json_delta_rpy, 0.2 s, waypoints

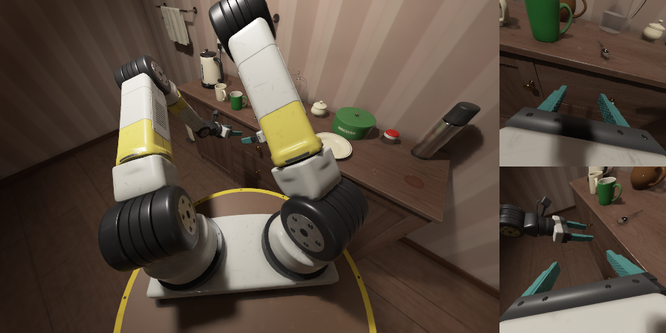R 609 -71 874, 65 45 -61, 57 -82 0, 107. L 792 23 773, 60 -59 -54, -71 -71 0, 73. Camera -56 -5 1400, 66 -5 -75, -7 -100 0

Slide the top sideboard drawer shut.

{"right": {"position": {"x": 0.0, "y": 0.7, "z": 0.2}, "rotation": {"roll": -0.1, "pitch": 0.1, "yaw": -0.1}}, "left": {"position": {"x": -5.6, "y": 6.3, "z": 5.1}, "rotation": {"roll": 0.0, "pitch": 0.1, "yaw": 0.0}, "grip": 1.00}}
